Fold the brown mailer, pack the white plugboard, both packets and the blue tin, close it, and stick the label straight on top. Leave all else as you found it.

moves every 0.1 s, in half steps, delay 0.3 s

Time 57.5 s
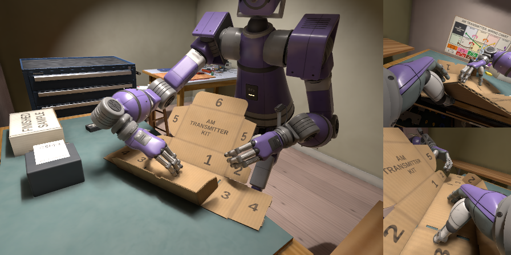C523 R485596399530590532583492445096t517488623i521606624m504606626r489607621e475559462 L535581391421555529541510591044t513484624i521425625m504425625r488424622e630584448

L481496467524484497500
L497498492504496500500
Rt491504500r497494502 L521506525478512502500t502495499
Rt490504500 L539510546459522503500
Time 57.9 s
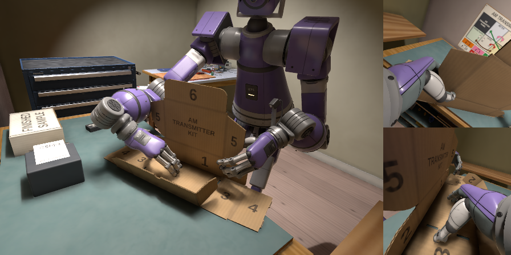C523 R485596399530590532583492445096t517489622i521606624m504606626r487609621e475559462 L528579381417546531526481595039t517479624i521425625m504425625r488424622e620587437

Rr497493502 L551516553452524502500t500499500
L554522544453524501500t498502500
Rt490504500r497493503 L556532528455524500500t497503500
Rr498493503 L555534508461520494500t497503500
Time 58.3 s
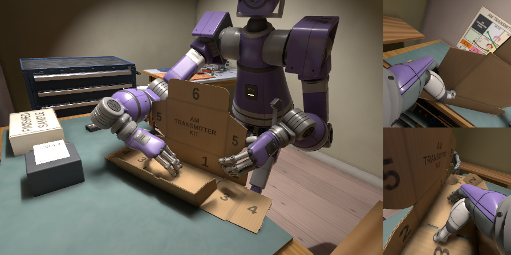C523 R485596399530590532583492445096t517489622i521606624m504606626r487609621e475559462 L533580387419551530534498594036t519476624i521425625m504425625r488424622e634583444

Rt489504500r498492503 L551536484466516484500t498503500
L540530465471512473500
Rt489505500 L530528447475508461500t499502501
L523522443480506458500
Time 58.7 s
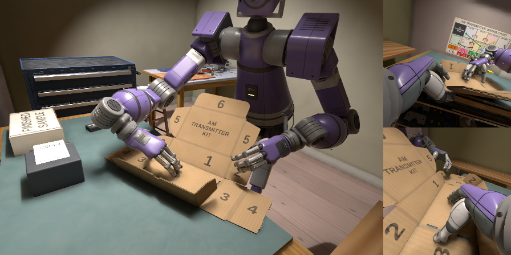C523 R485595399530590531583491444096t517489622i521606624m504606626r487608622e475559462 L545586392425561525549525584039t516479624i521425625m504425625r488424622e654569442

Rt488505500r498492502 L513510461490502473500
Rt488505500
L499502498
Rr498492502 L497502499
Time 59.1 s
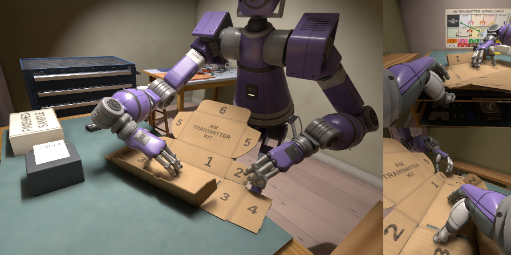C523 R485595399531590531582491444096t517489623i521606624m504606626r487608622e475559462 L552592381445581517560525576041t515481625i521425625m504425625r488424622e655568432

Rt488505500
Rr499492502
Rt487505500
Rt487505499 L489502502
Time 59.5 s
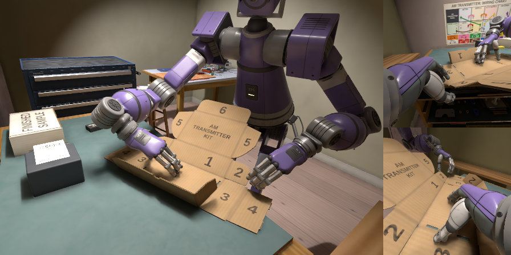C523 R485595399531590531582491444096t516489623i521606624m504606626r487607622e476560462 L553592381446582517560524576041t515481625i521425625m504425625r488424622e655568432

L464502514
Rr499491502 L443496515500502500500
Rt486506499 L440478496
Rt489505500 L448462474
Rt491504500 L445460469500504500500
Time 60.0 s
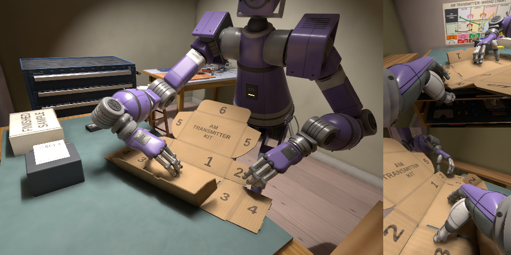C523 R485596399531590531582491444096t516489623i521606624m504606626r487608621e476560462 L547592383446582517560524576041t515481625i521425625m504425625r488424622e650572432

L434466478500506500500t501499499
Rt495504500r499491502 L425482498500510500500
L423498516500514500500
Rt498503500 L432514534500518500500t501497500
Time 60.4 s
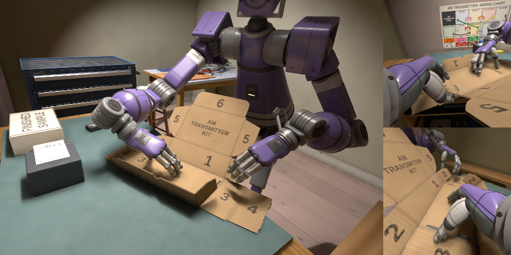C523 R486596399531590531582491444096t516489623i521606624m504606626r487607621e476560462 L535585379446582518562524574043t514483625i521425625m504425625r488424622e638577421

L444522543500518500500t502497500
Rt495503500r498491503 L462528541500514500500
L481524529
Rr498490503 L494516516500502500500t501500500
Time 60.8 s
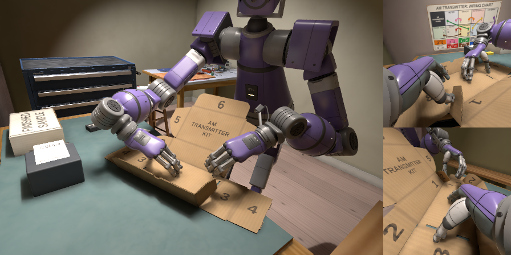C523 R485596399531590531582491444096t518489622i521606624m504606626r488607621e476560462 L521586385449582524571524566041t514481624i521425625m504425625r488424622e627581416

Lt501501500
hold
Rt496503501 L499502498t500502501
Rt495503501r498490503
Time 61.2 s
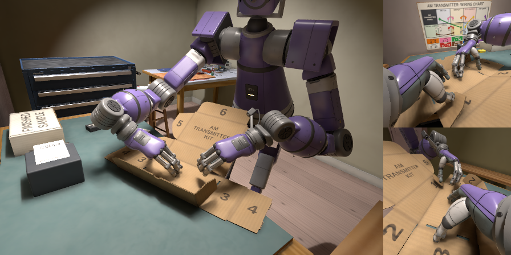C523 R485596399531590530582490444096t518489622i521606624m504606626r488607621e476560462 L519589389450582526573524564039t516479624i521425625m504425625r488424622e626582418

Lt500502501
hold
Rt497503500 Lt499502500
Rt495504500
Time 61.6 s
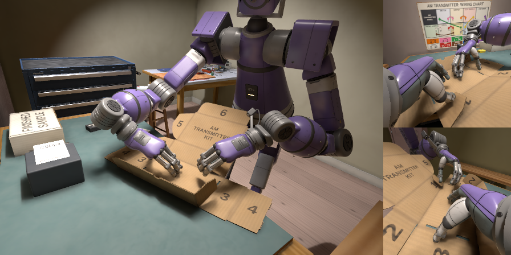C523 R485596399531590531583490444096t518489623i521606624m504606626r488607622e476559462 L519589389450582526573524564040t516481625i521425625m504425625r488424622e626582418

L500500500
Lt499502500
hold
hold
hold
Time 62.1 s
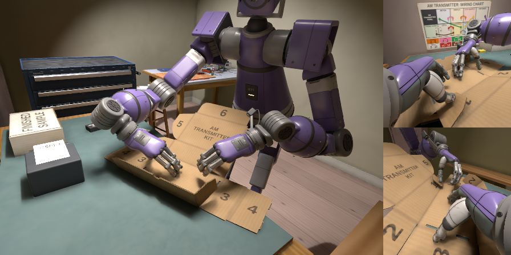C523 R485596399531590531582490444096t518489622i521606624m504606626r488607622e476560462 L519589389450582526573524564041t515481625i521425625m504425625r488424622e627582418

L477464479495518496500t499506499i500495500m500496500r500496500
L456432457486536490500t499513499i500490500m500491500r500490500e440468384
Rr498490503 L445432443480548487500t500516499i500485500m500486500r500485500
Rt497503501 L441460445479554485500t501516500i500483500m500483500r500483500
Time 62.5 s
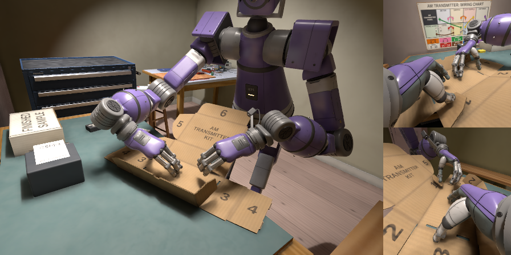C523 R485596399531590530582490444096t518489622i521606624m504606626r488607622e476560462 L519589389450582526573524564042t515482625i521425625m504425625r488424622e627582418

Rt495503501 L439484446477556486500t501512501i500486500m500485500r500486500
L437496446477556486500
L436506437481546489500t500503500
L439512430487532491500
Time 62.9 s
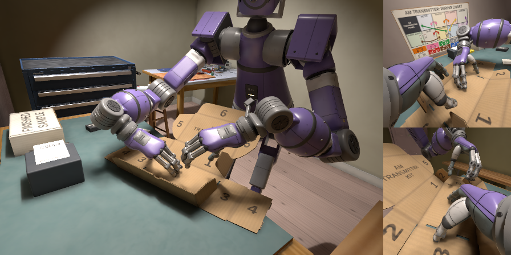C523 R485596399531590530582490444096t518489622i521606624m504606626r488607622e476560462 L509578378468590528592523530078t515500624i521407626m504408626r487407622e608570390

L452536440492516495500
L474554462
Rr497490502 L496560493
L512550519
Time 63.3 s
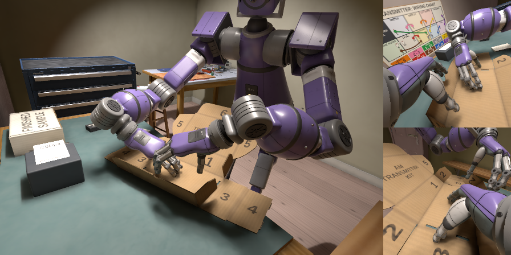C523 R485596399531590530583490444096t518489623i521606624m504606626r488607622e476560462 L497579366483595525598517499088t515505624i522402626m504401625r487401622e590560381

L520540532
R500518512t495504500 L522538534
R492484517e479492518 L515538524i500501500
R481446522503504498500t495504500e455474526 L508538516
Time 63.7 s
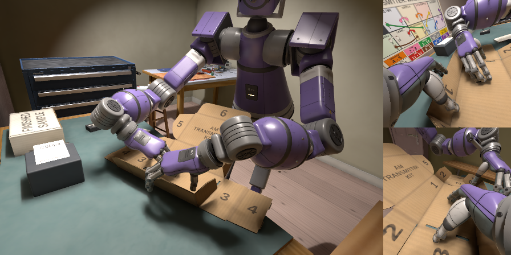C523 R485596399531590531583490445096t518488623i521606624m504606626r488607622e476560462 L496590365483596524598517499089t515505624i521401625m504401625r487401622e593565385

R469422510502514496500t496500501r500497501e447458529 L505530508
R459426495504528495500t498497501r502507498e457460522
R446448475505546492500t500497500r502509498e470474517 Lt502499500
R433464462505560490500t504498500r502507498
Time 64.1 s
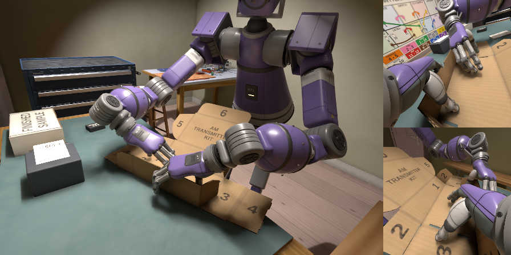C523 R484591401531590532582491444096t513492623i521606624m504606626r485598624e471557465 L499594369483596524598518499089t514506624i521401625m504401625r487401622e595567386

R428474461504568488500t504499500
R423476461504570488500t503499500
R422480464500568488500 Lt502500501
R425484465494564487500 Li501502501
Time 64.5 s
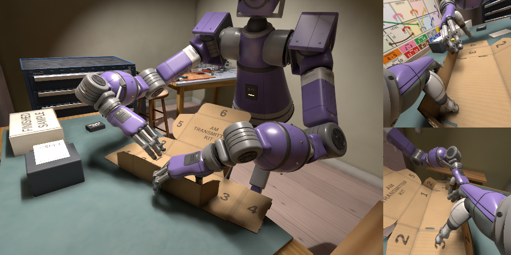C523 R472578396546586521557489418096t513489623i521606624m504606626r487606622e464551470 L499594369485596523599515499089t514505624i521401625m504401625r487401622e595566386

R428488465482562483500 Lt503500501
R435494461470558479500
R437498462463556479500
R445502466463550479500 Lt502501500i500501500r500501500
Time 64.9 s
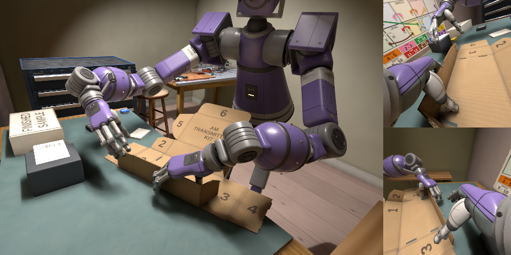C523 R456573388558581494511484402096t515488623i521606624m504606626r487607621e462552476 L499594369485596523599515498088t514504625i521401625m504401625r487401622e595566386

R464504478475534487500 Lt501496501i500503501m500502500r500505500
R486504490490514495500 Lt501491501i500505501m500503500
Lt501490501i500506501
Lm500502500
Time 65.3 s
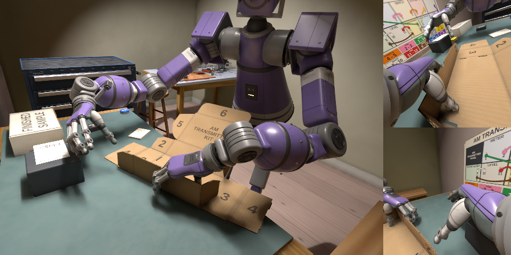C523 R444572380560565453472463412096t515488623i521606624m504606625r487607621e467561480 L499594369486596523599515498088t514504625i521401626m504401625r487402622e595566386

Lr500501500
Lt501494501i500503500r500502500
Lt501496501i500501500
R501504497 Lt501497500m500499500
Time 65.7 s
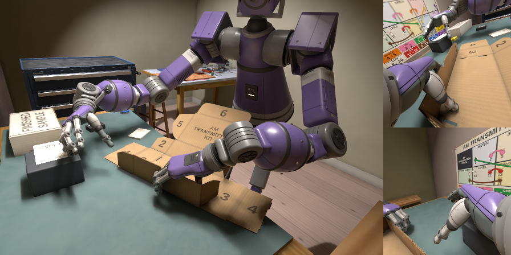C523 R444572379559564450469461413096t515488623i521606624m504606625r487607621e467561480 L499594369486596523599515499084t514503625i520404626m504405625r488408622e595566386

Lt501498500i501500500
Lt501499500i501500500
hold
Lt501500500i501500500m500499500
R504518500498500501500 Li501499500
R517548496494500502500
R531562508492500503500
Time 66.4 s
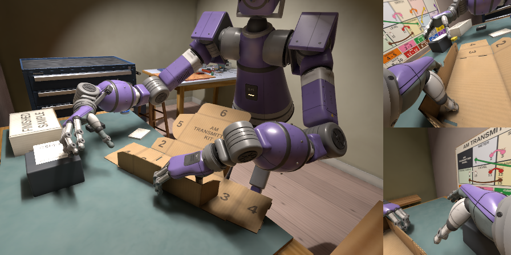C523 R444572379559564450469461413096t515488623i521606624m504606625r487607621e467561480 L499594369486596523599515499085t514504624i520403626m504404625r488408622e595566386

R542546532497502502500
R550524544508504497500
R555518538521506492500
R552518519527510487500
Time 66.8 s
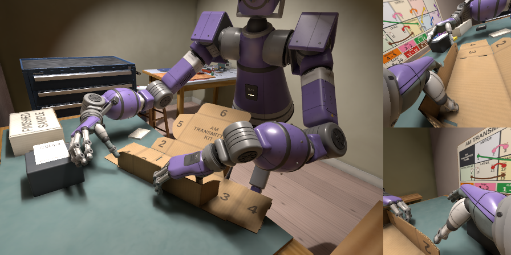C523 R450581381557563448469457415096t515488623i521606624m504606625r487607621e473568484 L499594369486596523599515499086t514504624i521402625m504403625r488408622e595566386

R542518502534512486500t501498499
R532518487534512486500t501498499
R526518478532512484500t502498499
R527518471530514483500t502498500 Lt501500501
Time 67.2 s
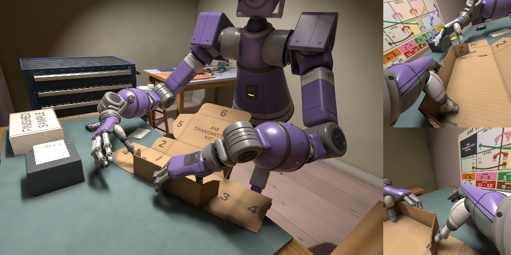C523 R460585387559567456461475411096t514489623i521606624m504606625r487607621e474571494 L499594369486596523599515499086t514504624i521402625m504403625r488408622e595566386

R527514464526512486500
R525510453518508491500t502500500
R519504445510504496500
R513502454
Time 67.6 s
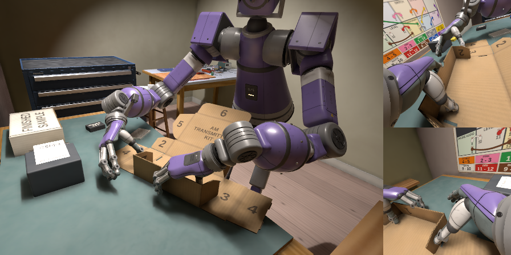C523 R466589382563569465452499412096t514486622i521606624m504606625r487607621e473569489 L499594369486596523599515499086t514504625i521402625m504403625r488408622e595566386

R505500475t502502501 Lt501498500i500501500
R492500505498502501500 Lt501497500i500502500m500501500
R475498535495504503500t501503501
R461494554490504506500t500504501 Lt501498500
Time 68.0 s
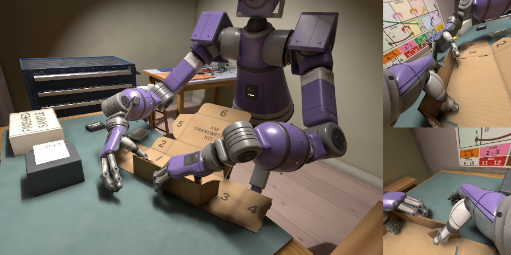C523 R469589374564569467451504413096t516486622i521606624m504606625r487607621e474568481 L499594369486596523599515499086t514504625i521402625m504403625r488408622e595566386

R456490557485502507500 Lt501499500
R455486552480500510500t499501500 Li501500501m500499500
R457484549480500513500t498499500
R471486559482500516500 Lt501500500
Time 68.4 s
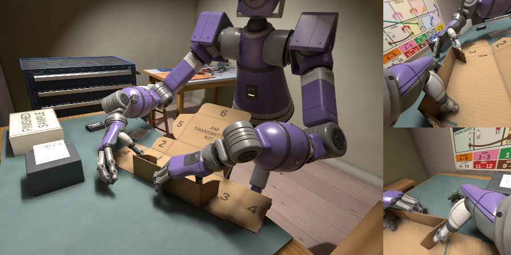C523 R462587383560569461449496414096t517489623i521606624m504606625r487607621e472569491 L499594369486596523599515499086t514504624i520403625m504404625r488408622e595566386

R498492582490498521500t499499500 Li500501500
R518496602496498524500e518500614
R528498610500498526500
R529500605501498523500
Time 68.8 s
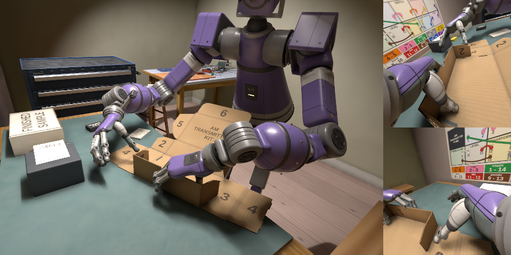C523 R456585396552571452451479416096t515488623i521606624m504606625r487607621e473570506 L499594369486596523599515498087t514505624i521402626m504403625r488408622e595566386

R529506598500498522500
R532520584501498516500
R534538561501498509500
R540538529
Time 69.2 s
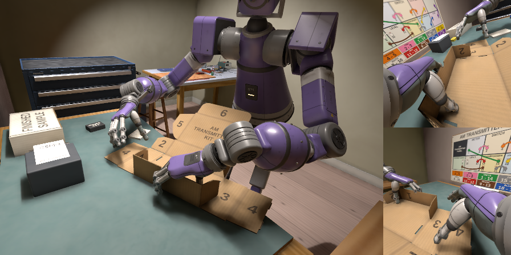C523 R462585418538579452456470415096t515488623i521606624m504606625r487607621e478566531 L499594369486596523599515498087t514504624i521402625m504403625r488408622e595566386

R548520486500500500500
R540494458
R513468449
R497456443
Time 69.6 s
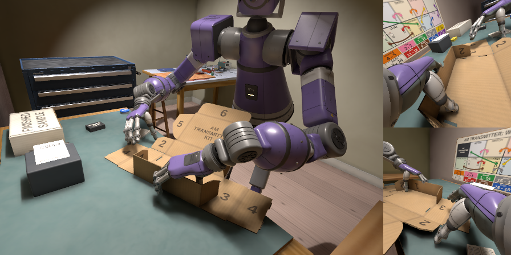C523 R470591425535580452457468415096t515488623i521606624m504606625r487607621e485567539 L499594369486596523599515498087t514504624i521402625m504403625r488408622e595566386

R502458432500496500500t503504502
R521470429500492500500t503505502
R540484432500490500500
R553502442499486498500t502503501
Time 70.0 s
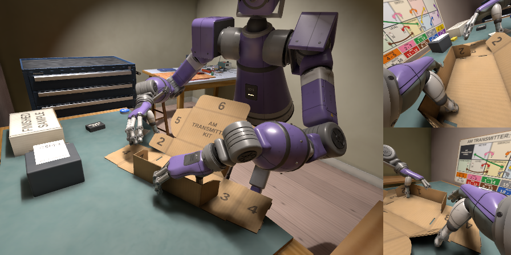C523 R472583414536581453459469414096t514486622i521606624m504606625r487607621e481570527 L499594369486596523599515498087t514505624i520402625m504403625r488408622e595566386

R565516454499482498500
R563526469500484500500
R550530485500488500500
R530524495
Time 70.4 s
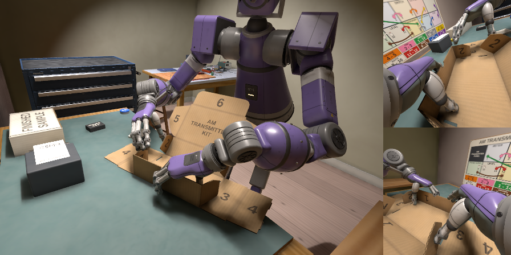C523 R482582402541580457468469411096t515488623i521606624m504606625r487607621e480574515 L499594369486596523599515498087t514505624i521402625m504403625r488408622e595566386

R512512500t501500500
R490484499500506500500
R463446498500518500500t500499500e496500490
R444428505500524500500
